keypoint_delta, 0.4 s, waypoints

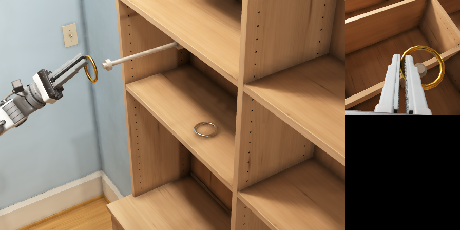R -250 719 1271, 80 -59 10, 45 50 -74, 7. Camera 2495, -1 58 82, 100 2 0

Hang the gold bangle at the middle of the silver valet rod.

R579502545503504495498498505
